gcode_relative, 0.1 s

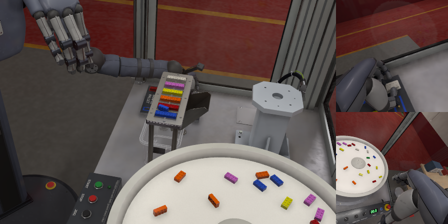R 610 -10 1381, 0 0 -100, 100 0 0, 96, tips 15 -12 123, 21 106 124, 4 106 125, -13 107 122, -28 104 102. L 269 759 745, 34 28 -90, 61 -79 -1, 11, tips 18 -28 107, 18 -65 108, 7 -44 68, -10 -41 59, -22 -40 53. Base. Camera 1146 -297 1721, -55 56 -62, 68 73 6

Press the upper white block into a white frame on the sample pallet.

T2 G91 G1 X0.1 Y-0.6 Z1.7 A-0.1 B-0.5 C0.1 S11.5
T2 M100 (middle) 0.0 0.1 2.1
